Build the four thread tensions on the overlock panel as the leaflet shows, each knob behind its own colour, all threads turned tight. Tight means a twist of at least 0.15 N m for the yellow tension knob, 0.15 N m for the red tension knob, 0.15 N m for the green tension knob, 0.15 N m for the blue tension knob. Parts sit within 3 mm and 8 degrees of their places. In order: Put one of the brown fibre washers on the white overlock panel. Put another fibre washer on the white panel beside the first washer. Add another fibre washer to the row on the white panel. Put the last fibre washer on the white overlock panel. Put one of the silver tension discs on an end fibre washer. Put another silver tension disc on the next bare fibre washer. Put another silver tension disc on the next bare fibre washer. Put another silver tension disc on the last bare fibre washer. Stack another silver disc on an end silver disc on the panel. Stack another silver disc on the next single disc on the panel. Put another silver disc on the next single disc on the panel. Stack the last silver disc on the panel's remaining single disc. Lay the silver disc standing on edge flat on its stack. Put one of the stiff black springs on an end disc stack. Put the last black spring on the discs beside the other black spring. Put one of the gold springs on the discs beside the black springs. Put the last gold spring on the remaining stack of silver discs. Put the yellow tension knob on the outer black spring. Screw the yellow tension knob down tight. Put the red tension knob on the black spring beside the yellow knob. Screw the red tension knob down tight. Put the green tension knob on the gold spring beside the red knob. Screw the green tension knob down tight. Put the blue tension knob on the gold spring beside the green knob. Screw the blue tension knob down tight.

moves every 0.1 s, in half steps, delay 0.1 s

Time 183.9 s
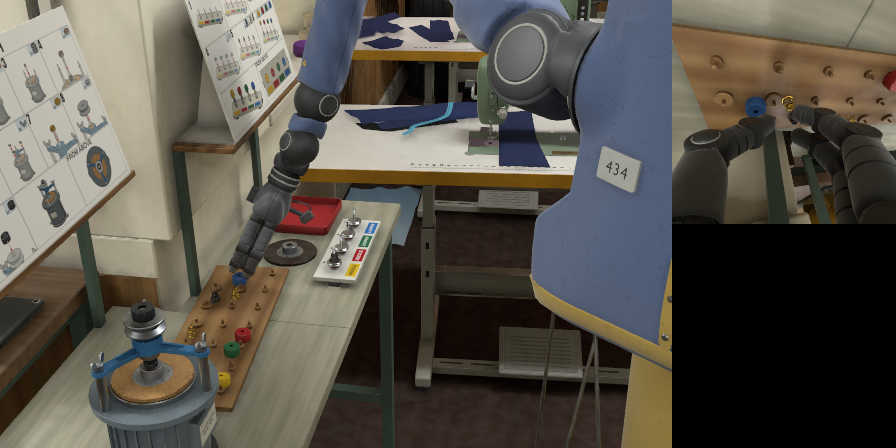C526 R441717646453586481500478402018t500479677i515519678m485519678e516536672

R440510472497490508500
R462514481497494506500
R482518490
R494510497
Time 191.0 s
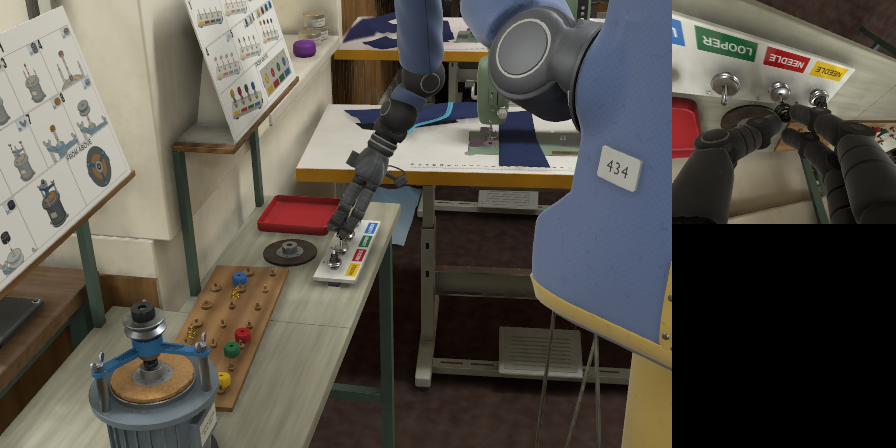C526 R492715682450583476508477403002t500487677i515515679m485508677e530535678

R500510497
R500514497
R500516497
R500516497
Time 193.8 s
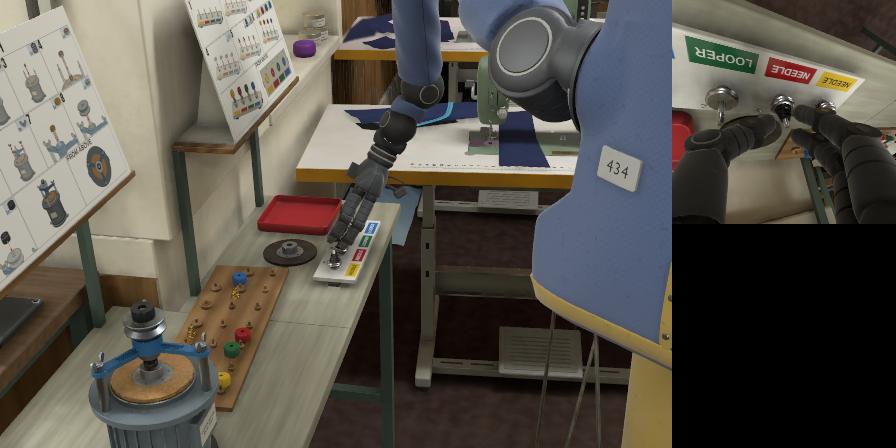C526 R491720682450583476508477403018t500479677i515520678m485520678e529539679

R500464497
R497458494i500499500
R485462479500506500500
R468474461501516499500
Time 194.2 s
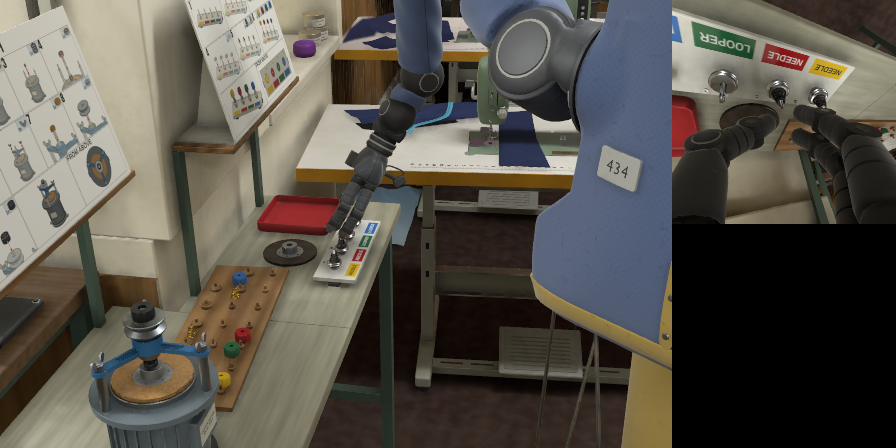C526 R491713681450583476507477403018t500479677i515520678m485520678e530534677

R446490438501530496500
R430502420502540493500
R423506413502550493500e472498488
R425504414502556490500e469504488
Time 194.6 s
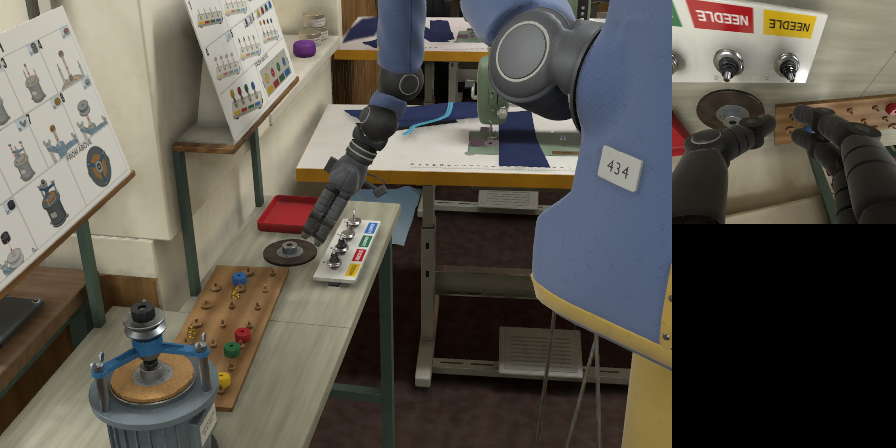C526 R478712668449585490482478404018t500479677i515519678m485520678e528528673

R432504418500554492500m500499500
R439504426500552492500
R442504431500550492500
R444504437499548493500
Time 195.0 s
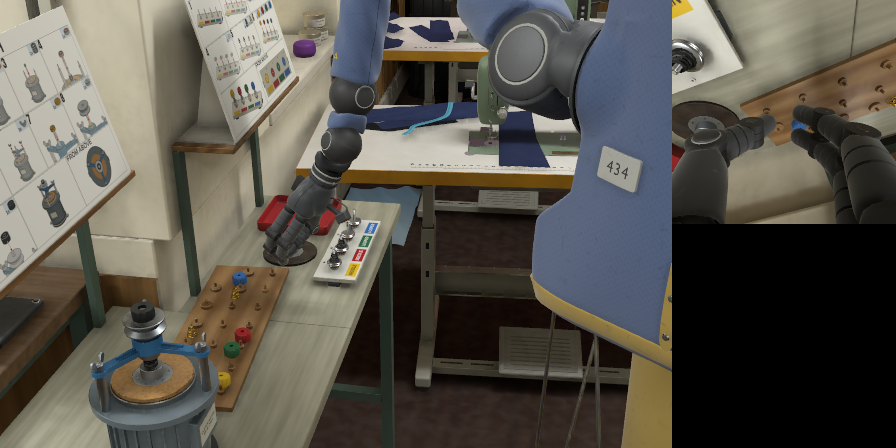C526 R461714650456589512440480423017t500479677i515519678m485519678e518530670

R446504438499546493500
R444504440497548491500
R443504438497550491500
R441504437497550491500
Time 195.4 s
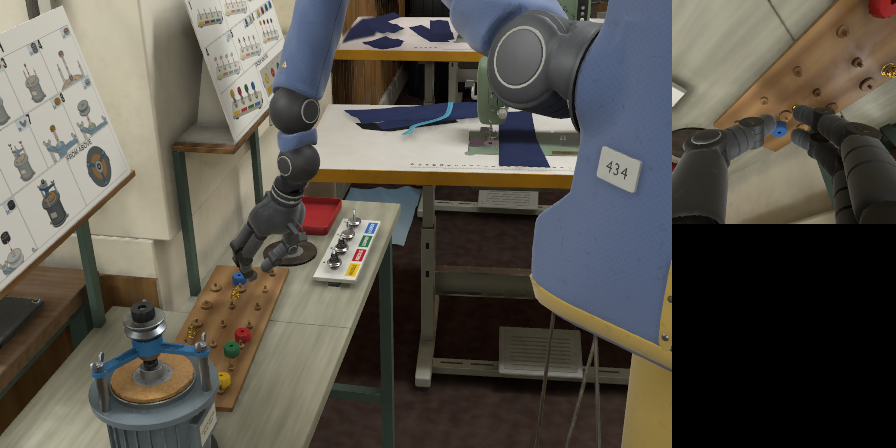C526 R449715637467592523415482450017t500479677i515519678m485519678e504540668

R434506430496552493500e429606499
R428508423494556494500e428626498
R426508421496554496500e427638491
R430508423497548494500
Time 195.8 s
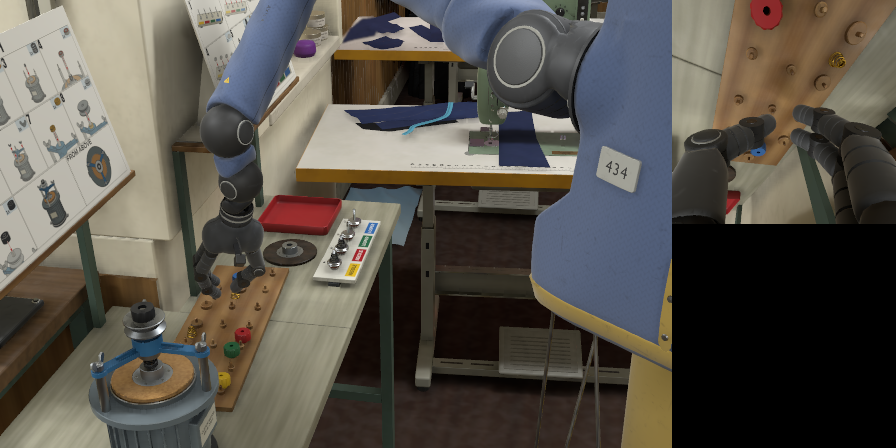C526 R435716623480594528403484483017t500479677i515519678m485519678e494556668

R442508431496536496500
R454510444497526497500
R471514461499516499500
R485518479500508500500
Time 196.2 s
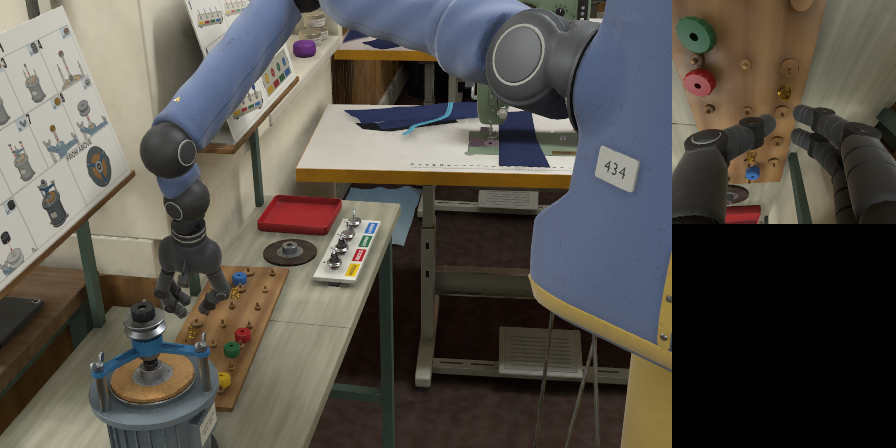C526 R422719609490595529401487509017t500479677i515519678m485519678e481584664

R496512493
R500504497
hold
hold
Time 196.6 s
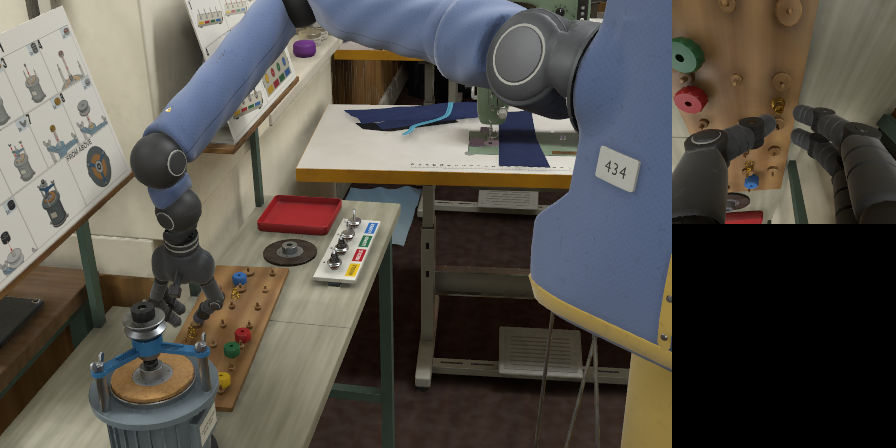C526 R421721608491595529401487511017t500479677i515519678m485519678e479587663

hold
hold
R506496500
R507496502
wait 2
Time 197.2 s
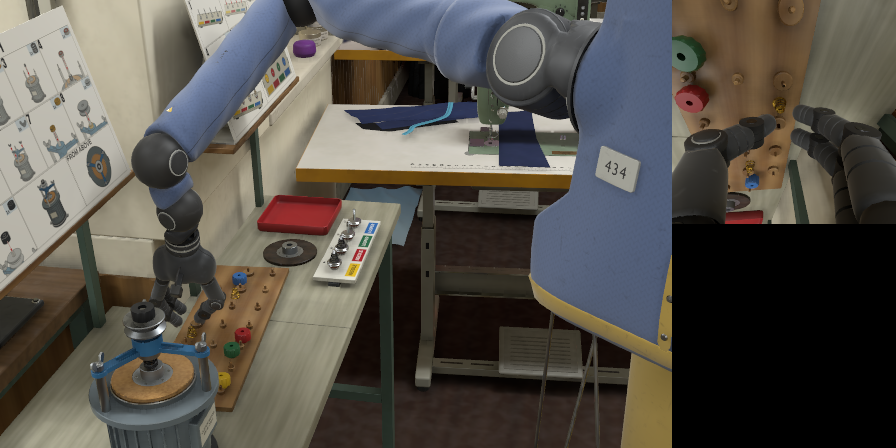C526 R422721608490595529401487510017t500479677i515519678m485519678e479586663

R501480499
R501464499
R504472499
hold
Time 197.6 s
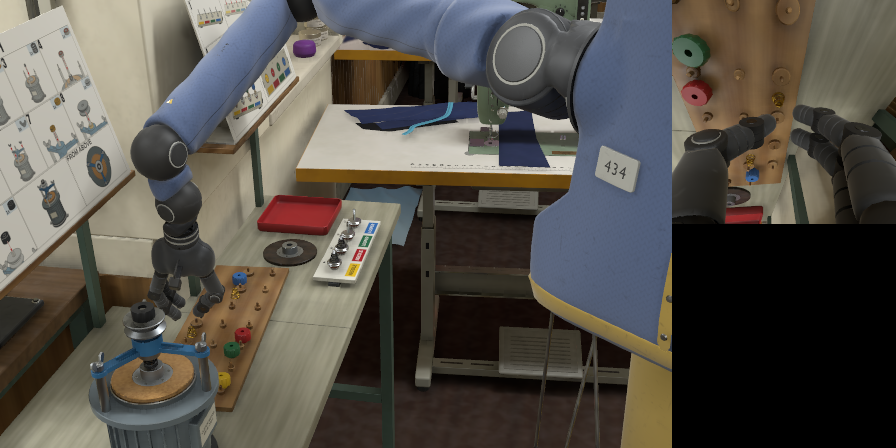C526 R422717608490595529401487510017t500479677i515519678m485519678e480584663

hold
hold
Rt500496501i500504501m500504501
R503496500t500483505i500519505m500521506
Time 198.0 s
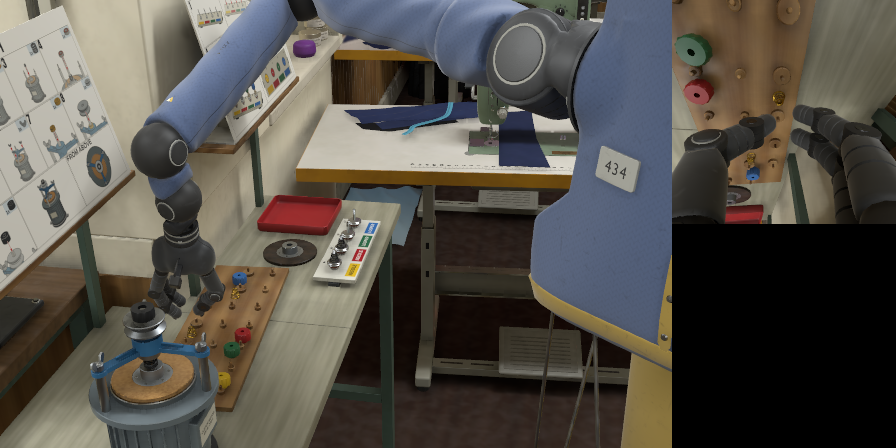C526 R422717608491595529401487510019t500479677i515520678m485519678e480584664

Rt500455506i500538507m500542506
Rt500442501i500551503m500557501
Rt500454496i500543497
Rt500473494i500527495m500527495
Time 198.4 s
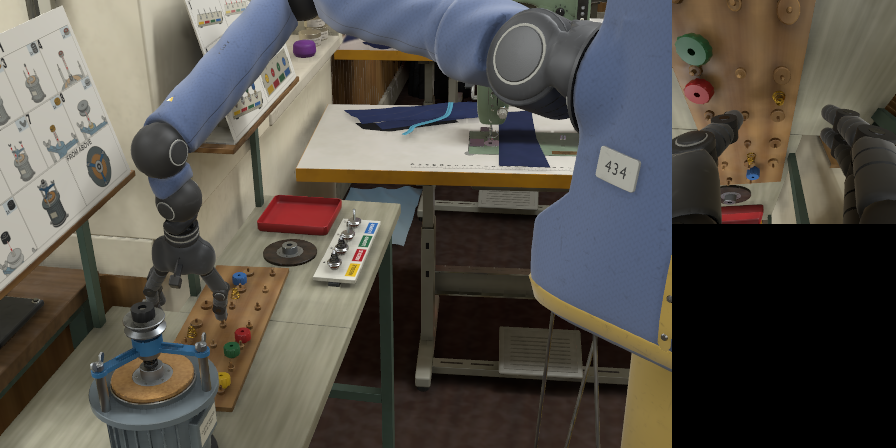C526 R422717608490595529401487510127t500422681i515569684m485574683e480584664

Rt500487496i500521494m500516495
Rt500492498
hold
Rt500496498
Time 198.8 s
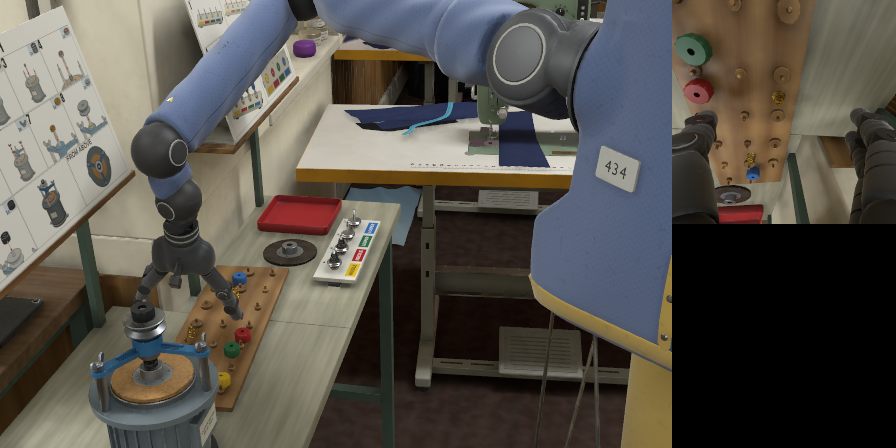C526 R422717608491595529401487510152t500408677i515589678m485589678e480584664

Rt500508500i500492500m500492500
R503500500t500512500i500488500m500488500
Rt500512500i500489500m500489500
R501502501501500501500t500509499i500490499m500490499
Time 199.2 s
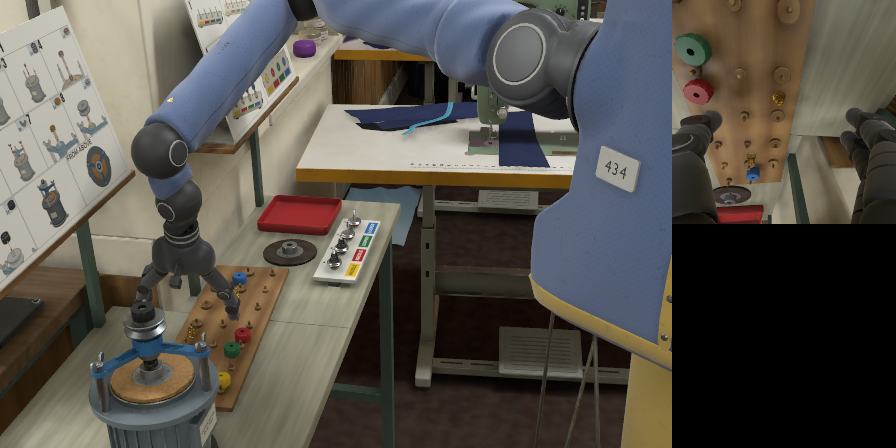C526 R422717608491595529401487510136t500419677i515578679m485578679e480584664

R501502501t500507499i500490499m500489499
R503502500t500506500i500489500m500489500
R503500500t500506500i500488500m500488500
R503500500t500507500i500488500m500487500
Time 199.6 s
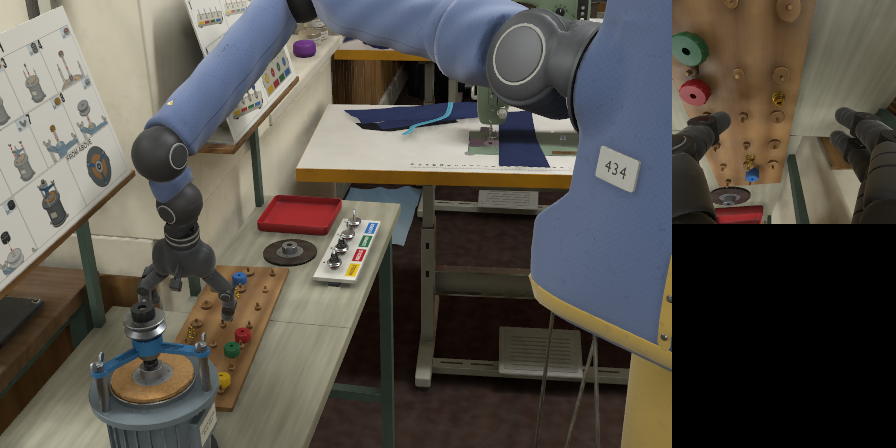C526 R422718609490595530401486510118t500427677i515567678m485567678e480584663

R504502501501500501500t500508500i500488500m500488500
R504502501t500508500i500488500m500488500
R503502500t500509500i500488499m500488497
Rt500509500i500488494m500488493
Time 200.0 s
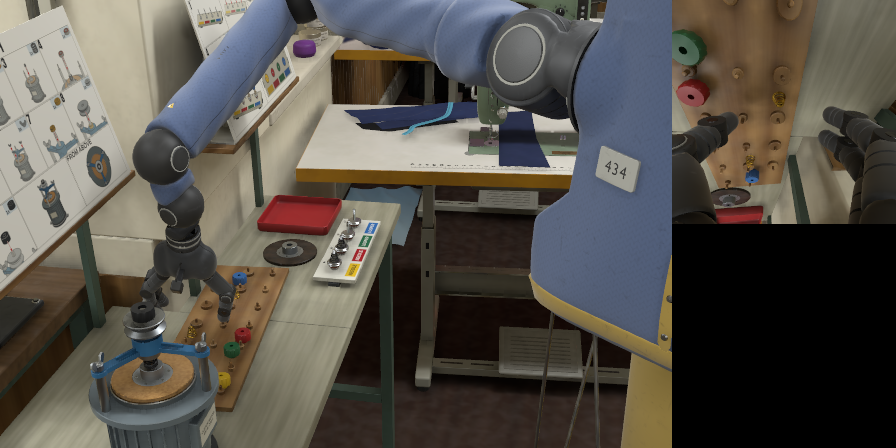C526 R422719609490595530402486510093t500436677i515552678m485552678e480585663

R503500500500500503500t500510500i500488488m500487487
R503502500t500510500i500487484m500488485
R503502500501500501500t500510498i500489488m500489489
R501502501t500511491i500490494m500490495
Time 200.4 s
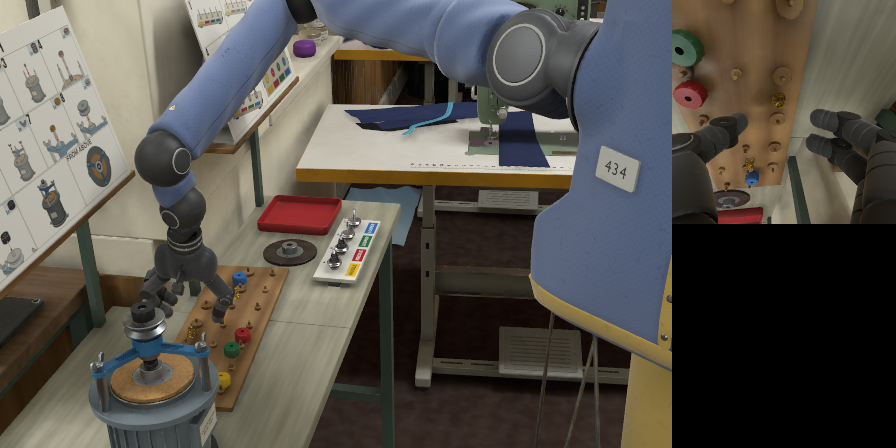C526 R422721609489594531402485510061t500450676i515533662m485533661e480585663

R501502501t500512486i500491498m500491499
R503502500t500512485i500494500m500495500
R503500500500500503500t500511490i500495500m500495500
R503500500t500508495i500496500m500496500
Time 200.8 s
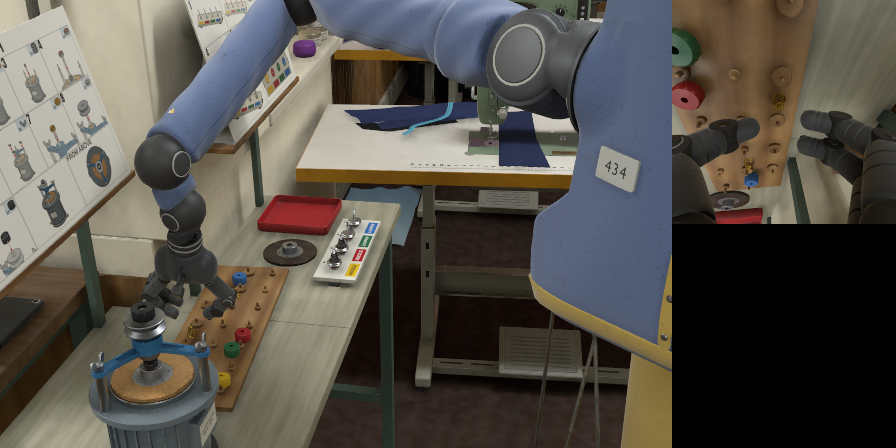C526 R422722610488594531402484510039t500464661i515525660m485525660e480586663

R504502501t500506499
R504502501t500505500
R501502501501500501500t500506500
Rt500503499i500499499m500499499
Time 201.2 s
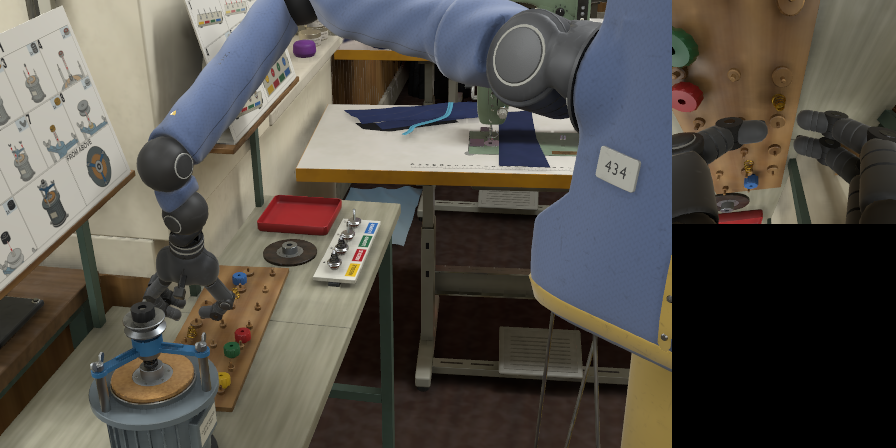C526 R422723610487594531402483510026t500473659i515522660m485521660e480586663

R503500500t500504499i500497499m500497499
R504502501t500500499i500499500m500499500
R504502501t500502500i500498500m500499500
R501502501t500501501i500501501m500502501
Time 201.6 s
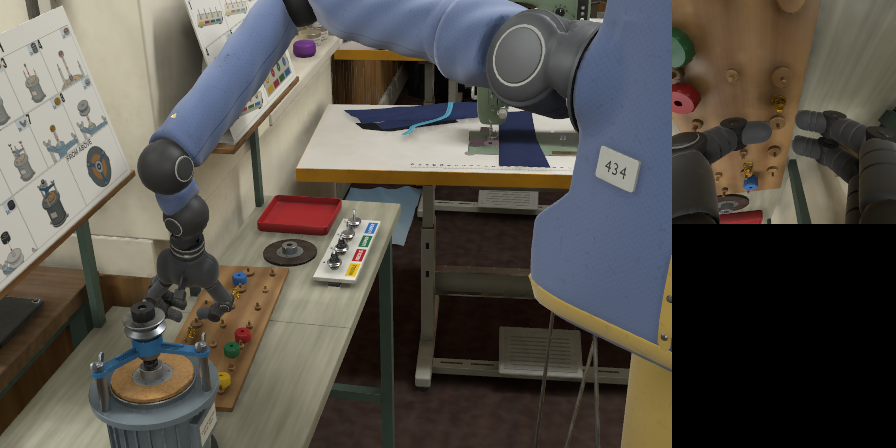C526 R422724610487594532402483510022t500476658i515520660m485520660e479586663

R501502501
hold
R503500500i500501500
R503502500
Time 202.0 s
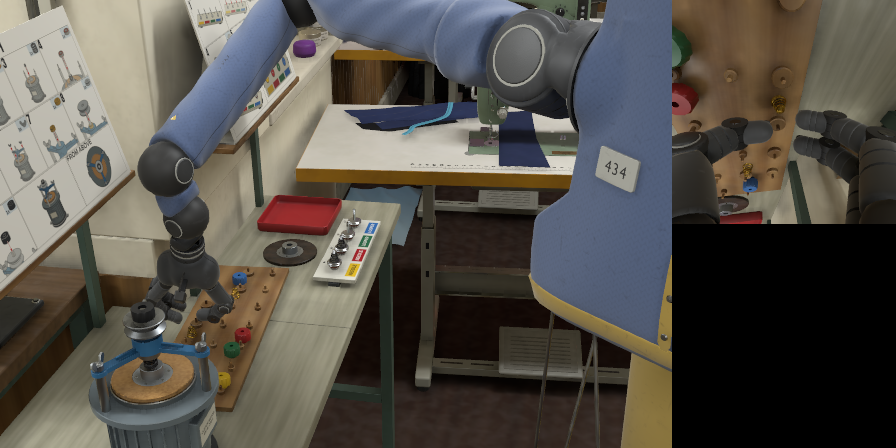C526 R422725611487594532402483510022t500477659i515521660m485521660e479587663

hold
R503498500
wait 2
R503504500
R501512501
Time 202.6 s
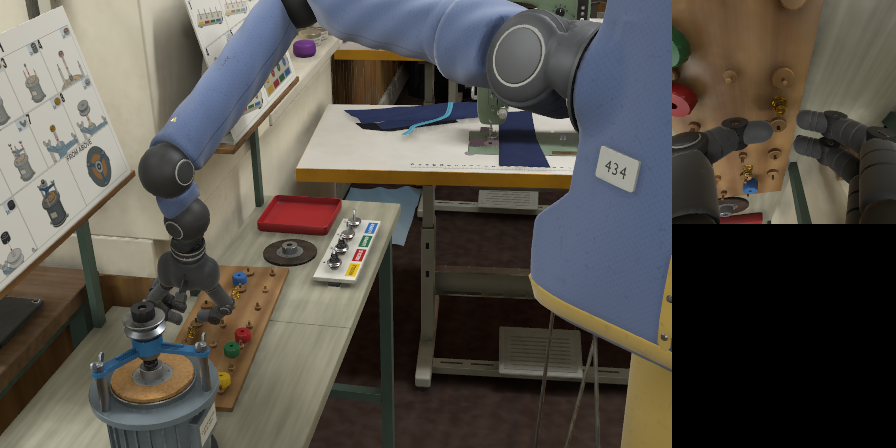C526 R422725611487594532402483510022t500477659i515522660m485521660e479587663

R501516501
R503518500
R503514497
R501510499
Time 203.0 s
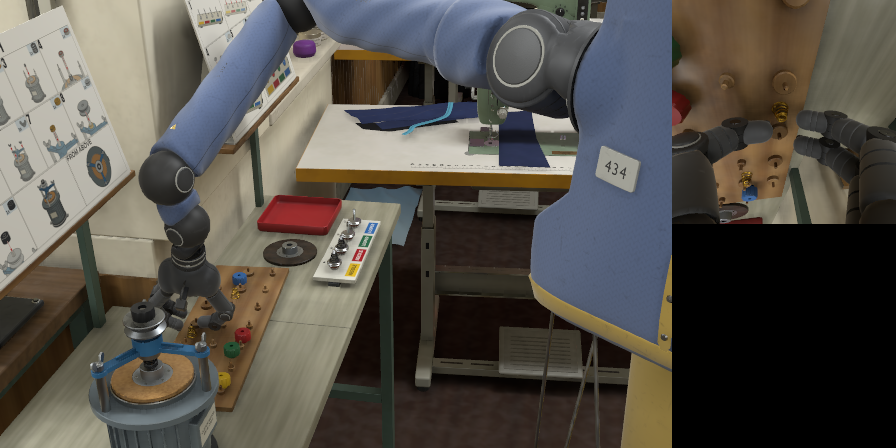C526 R422730611487594532402483510022t500477659i515522660m485521660e478590662

R503506500
R504504499
hold
R501498499t500504500i500496500m500495500
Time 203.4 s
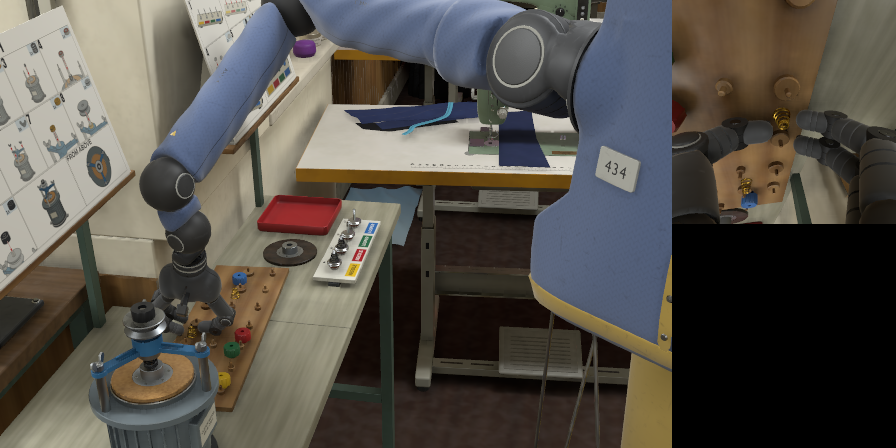C526 R422732611487594532402483510022t500477658i515522660m485521660e478590662

Rt500505500i500495500
Ri500495500m500495500
Rt500503501i500495500m500495500
Rt500503501i500495500m500495500
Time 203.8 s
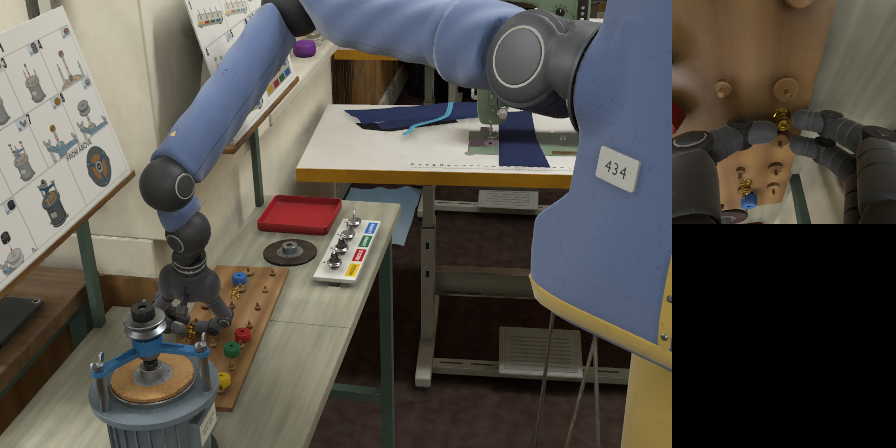C526 R421732611487594532402483510013t500482658i515518660m485517660e478591662

Rt500503500i500495500m500495500
Rt500504500i500494500m500495500
Rt500500499i500499500m500495500
Rt500500499i500498499m500499499
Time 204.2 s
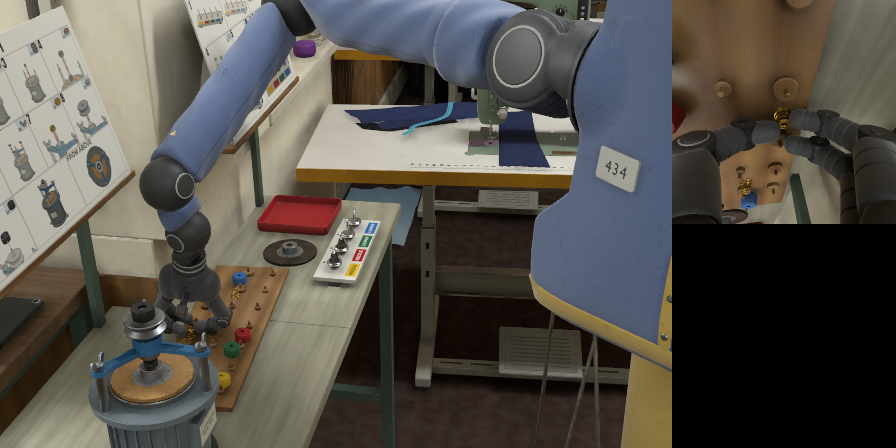C526 R421731611487594532402483510005t500485659i515515661m485511660e478590662

Rt500502498i500497498m500499499
Rt500503498i500496498m500499498
Rm500499499
Rt500503499i500496499m500499499
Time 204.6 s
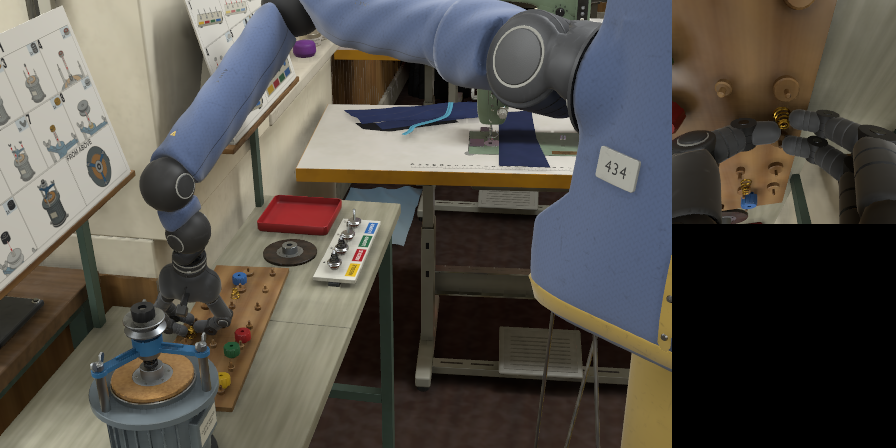C526 R421732611487594532402483510004t500485658i515514660m485509659e478590662

hold
Rm500499500
R503496500
R504480499501498501500i500495498
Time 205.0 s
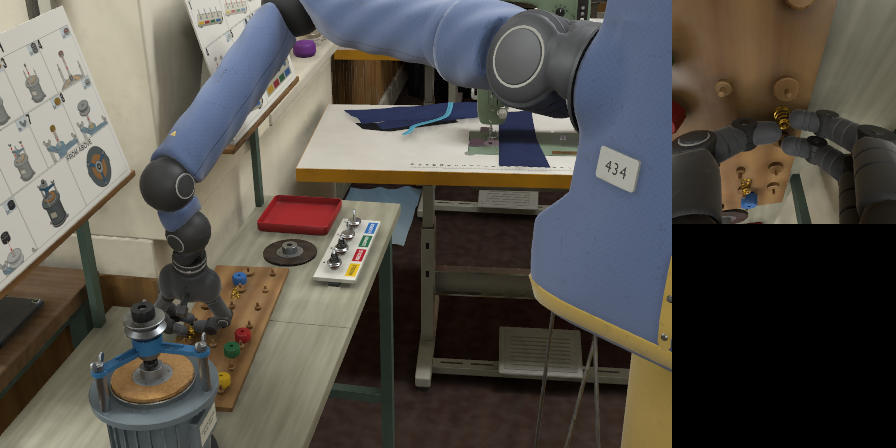C526 R422732611487594532402483510003t500486658i515514660m485508659e478590662

R506464497501492501500t500503499m500499500
R514462492500476500500i500497499
R524470488500460500500t500502499m500498500
R530480485500452500500
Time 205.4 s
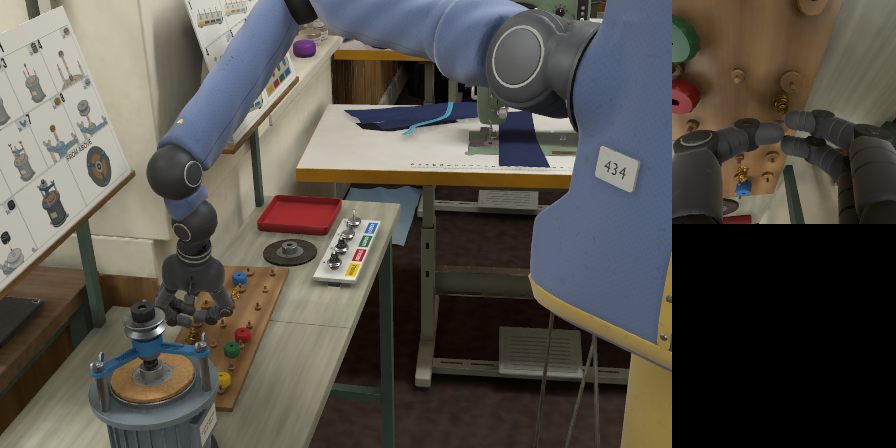C526 R423726610483594530402483497000t500488657i515509658m485507659e480585663

R531488486499450499500i500499500
R528494486499452499500t500501500m500499500
R526494486499452499500t500501500i500499500
R521494490497460500500t500501500m500499500
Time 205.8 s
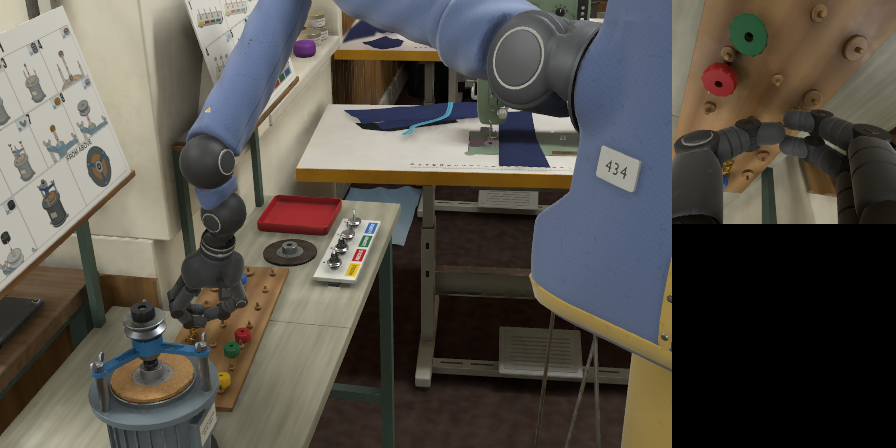C526 R429724606473594522409483461000t500490656i515508658m485506659e484574665

R513496496499478501500t500501500i500499500
hold
R503498500499500499500t500501500
Rt500501500i500499500m500499499
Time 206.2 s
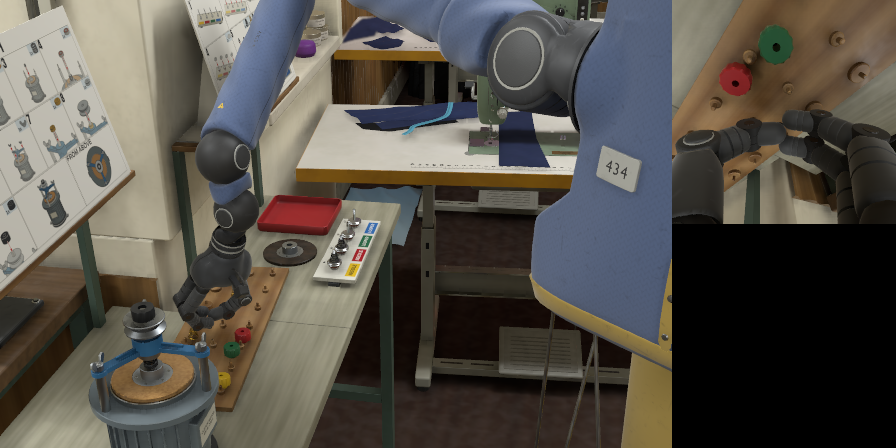C526 R431724605470594518416483448000t500491657i515507658m485505659e486568666

hold
R503492500
R503478500t500496501i500505501m500505501
R503466497t500488503i500513502m500513502
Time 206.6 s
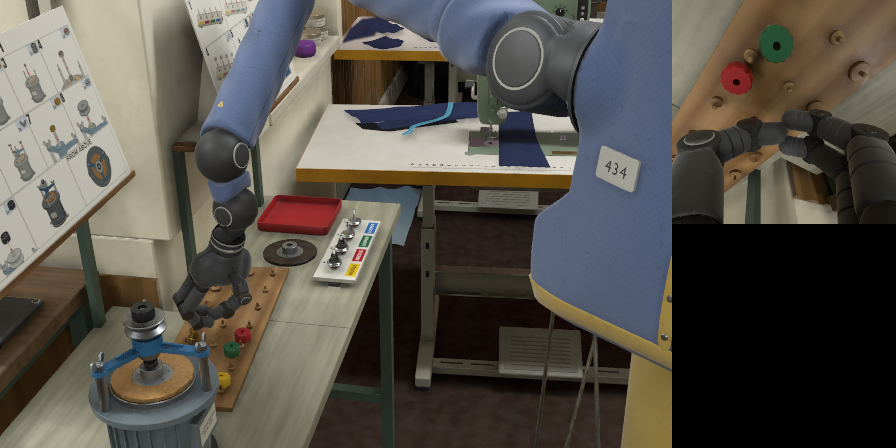C526 R431723605470594517416483449000t500491657i515507658m485505659e487568666

R503476497t500484502i500517502m500518502
Rt500487501i500513501m500515501
hold
hold
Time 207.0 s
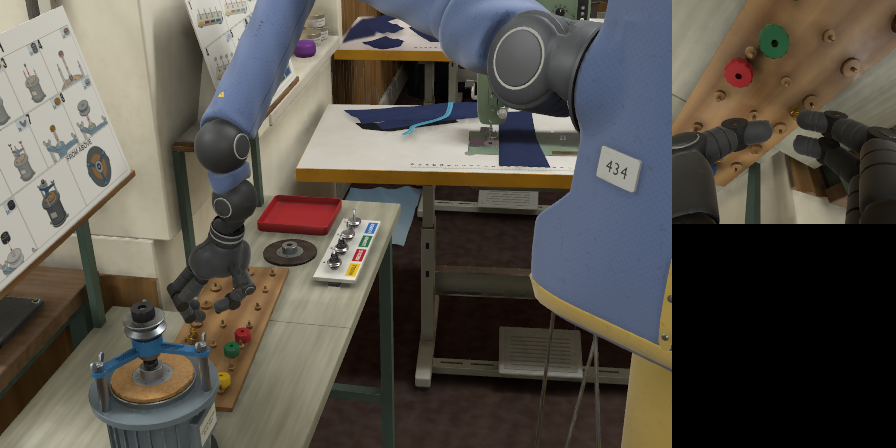C526 R431719605470594517416483449025t500475659i515523660m485523661e488565666

R503496500
hold
hold
R504494501
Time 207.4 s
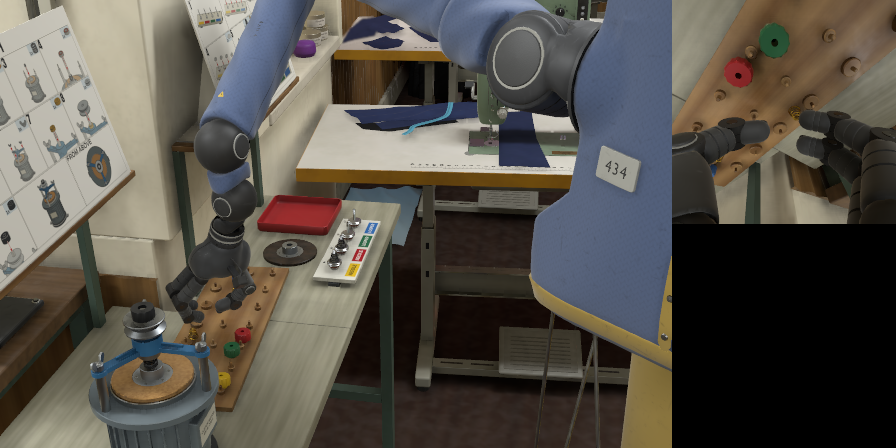C526 R431719605470594517416483449029t500474659i515524660m485525661e488565666

hold
hold
R501498499
Rt500497503i500504503m500503503
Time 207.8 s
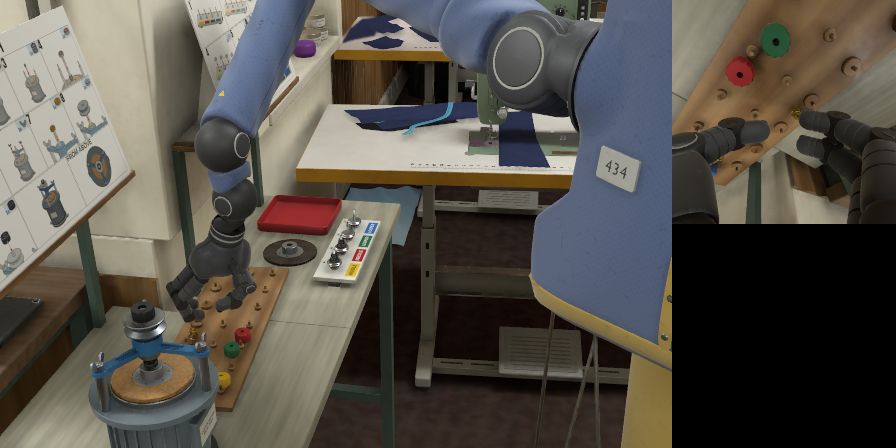C526 R431719605470594517416483449029t500474659i515524660m485525661e488564666

Rt500485513i500519514m500518514
Rt500461520i500543520m500542520
Rt500446515i500554514m500554514
Rt500456505i500545503m500546503
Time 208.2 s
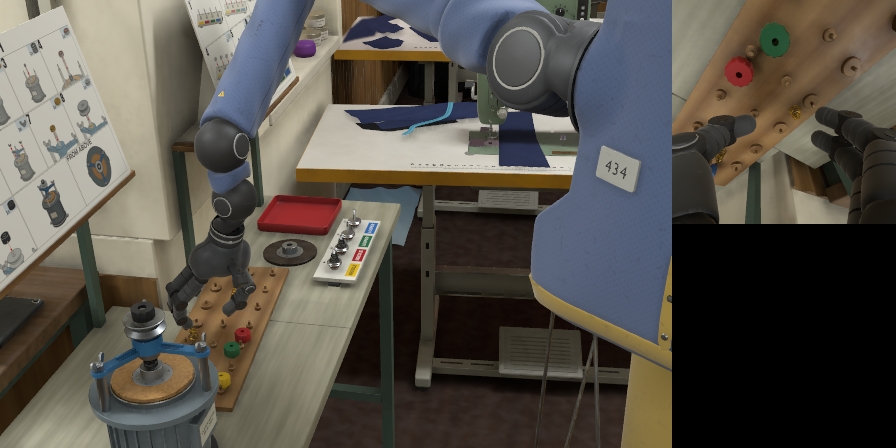C526 R431719605470594517416483449106t500436679i515565681m485564681e488564666

Rt500475498
Rt500488497i500511498m500511497
Ri500504499
hold
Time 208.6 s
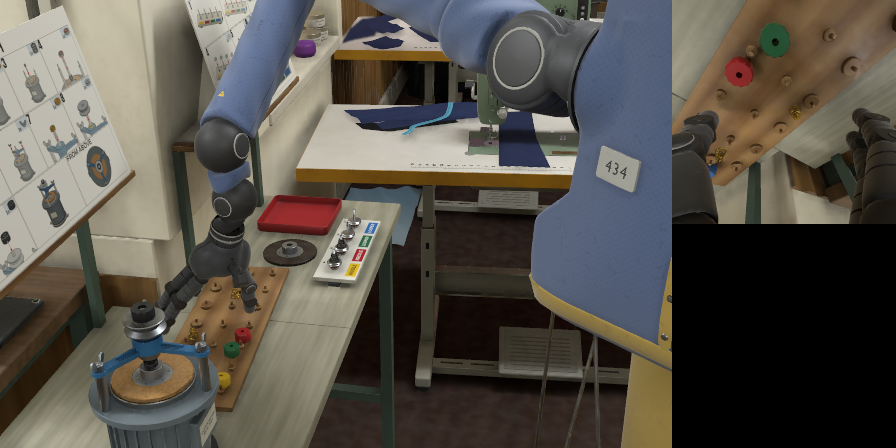C526 R431719605470594517416483449152t500410677i515590678m485590678e488564666

Ri500499500m500499500
R503496500500492500500t500510500i500491500m500490500
R500496500499478499500t500512500i500488500m500488500
R499498501499468496500t500511500i500489500m500489500
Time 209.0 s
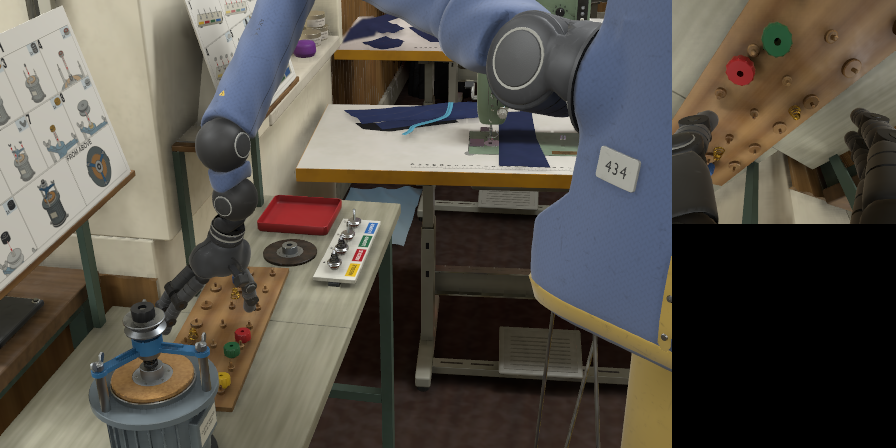C526 R431719605470594516418483445147t500414677i515584679m485584679e488564666

R497498503497462494500t500508500i500490500m500489500
R497498503497458494500t500507500i500489500m500489500
R497498503497454494500t500506500i500489500m500489500
R497498503497450494500t500506500i500489500m500489500
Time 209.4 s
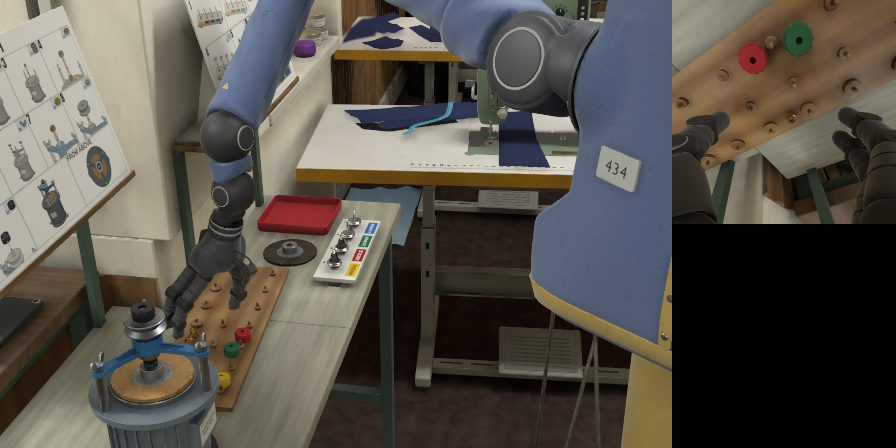C526 R430719606471595506438486423122t500426677i515570679m485570678e491557667

R497496503499448493500t500506500i500489500m500489500
R499496501500444492500t500507500i500489500m500489500
R497496503500442492500t500508500i500489500m500488500
R494498503500440492500t500509500i500489500m500488500
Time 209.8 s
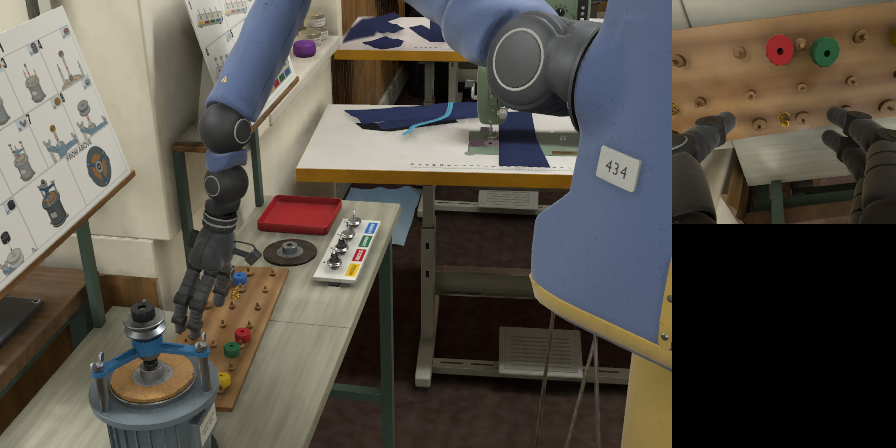C526 R429719606476597495474489404101t500433677i515557678m485556678e494552666

R496498501503438492500t500509500i500489500m500488500
R496498501504438493500t500509500i500488500m500488500
R494498500504438493500t500509500i500488500m500488500
R496498501504438493500t500509500i500488500m500488500
